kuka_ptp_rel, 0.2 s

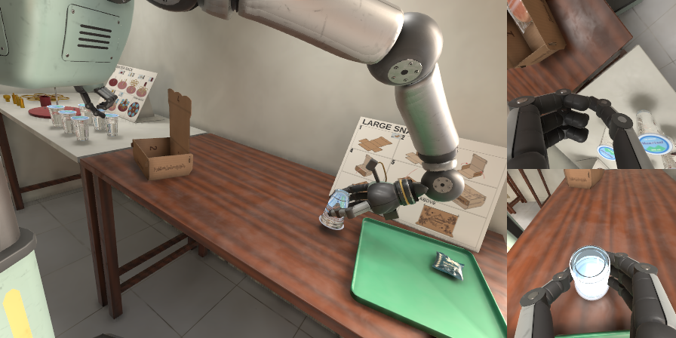R joints 53 76 -103 45 -60 80 73, 332 -578 73, 22 79 -57, 96 -27 0, 45, tips 0 -33 145, 23 23 146, 0 30 147, -23 31 147. L joints 100 60 -117 105 -53 5 62, 540 282 145, 16 -26 -95, -28 91 -30, 0, tips 0 0 145, 23 -11 108, 0 -11 108, -23 -11 108. Torso joints 800. Base. Camera -305 -440 400, 91 14 -38, 20 -97 13

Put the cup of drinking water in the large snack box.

R: PTP_REL {A1 0.44, A2 0.36, A3 -0.14, A4 0.47, A5 -0.36, A6 -0.21, A7 -0.12}
R: GRIP(30.3)
L: PTP_REL {A1 -0.01, A2 -0.09, A3 0.01, A4 -0.06, A5 -0.01, A6 0.02, A7 0.03}
